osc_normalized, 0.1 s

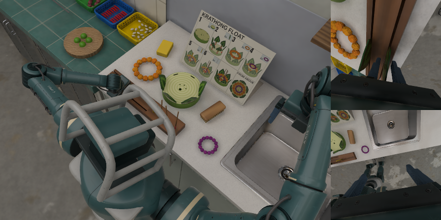R 371 -305 1456, 0 0 -100, 0 -100 0, 110. L 364 410 965, 33 25 -91, -94 2 -34, 30. Base. Camera -86 -271 2109, 38 34 -86, 66 -75 0

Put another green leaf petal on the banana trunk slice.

[0.000, 0.000, 0.000, 0.000, 0.000, 0.000, -1.00, 0.000, 0.000, 0.000, 0.000, 0.000, 0.000, 0.97, 0.000, 0.000, 0.000]
